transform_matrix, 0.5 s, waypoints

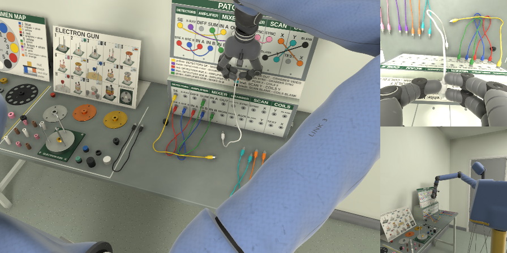R 865 -226 1158, 16 3 -99, -2 100 3, 4, tips 0 -15 159, 15 10 160, -15 14 161. Base. Camera 24 -310 1843, 63 19 -75, 29 -96 0
matrix: -0.986 -0.022 0.165 0.865 -0.017 0.999 0.034 -0.226 -0.165 0.031 -0.986 1.158; gripper: 0.004; thumb: 0.000 -0.015 0.159; index: 0.015 0.010 0.160; middle: -0.015 0.014 0.161
base: 0.000 0.000 0.000

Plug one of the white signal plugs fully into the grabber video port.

matrix: -0.985 -0.015 0.174 0.895 -0.014 1.000 0.003 -0.219 -0.174 0.000 -0.985 1.263; gripper: 0.000; thumb: 0.000 -0.009 0.156; index: 0.015 0.007 0.158; middle: -0.015 0.008 0.159
base: 0.000 0.000 0.001
